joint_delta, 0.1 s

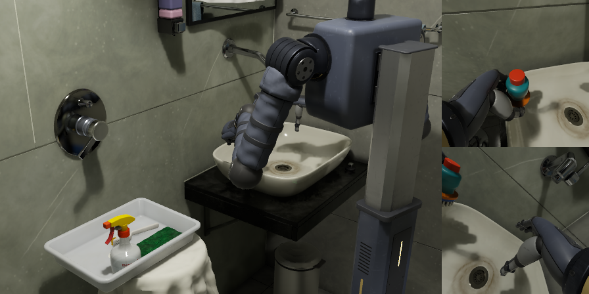R joints -3 25 -14 117 16 -44 9, 519 -182 944, 41 12 -90, 86 27 43, 96, tips 15 -12 123, 21 106 124, 4 106 125, -13 107 122, -28 104 102. L joints 9 17 -37 110 -2 -63 78, 510 43 911, 20 -51 -83, -92 -38 1, 30, tips 14 -16 124, 15 -77 125, 6 -46 63, -10 -42 56, -22 -42 51. Torso joints 811. Base. Camera -911 1148 1622, 75 -54 -38, -58 -81 0

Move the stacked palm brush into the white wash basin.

Rt500500500 L530464464431513544466485t501488498i501512499m500501501r500500500l500500500 B500500500
